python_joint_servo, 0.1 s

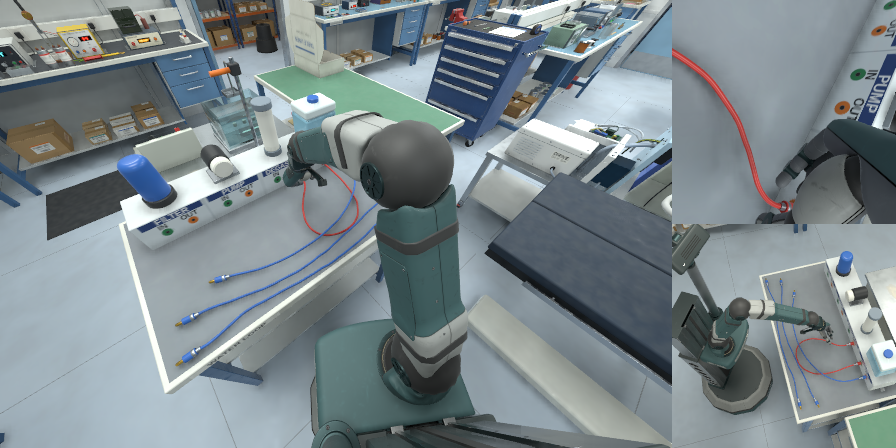R joints -23 22 100 25 -85, 623 199 106, 59 -40 -70, 5 88 -47, 17, tips 15 24 124, 15 69 126, 6 43 74. Torso joints 537. Base. Camera 15 165 632, 61 -7 -79, -11 -99 0
arm.servo_j([-0.394, 0.391, 1.741, 0.433, -1.489])
arm.gripper.move(0.017)
arm.move_thumb(0.015, 0.024, 0.124)
arm.move_index(0.015, 0.069, 0.126)
arm.move_middle(0.006, 0.043, 0.074)
torso.move(0.537)
base.move(0.000, 0.000, 0.000)

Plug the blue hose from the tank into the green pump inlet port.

arm.servo_j([-0.469, 0.321, 1.840, 0.366, -1.149])
arm.move_thumb(0.015, 0.025, 0.124)
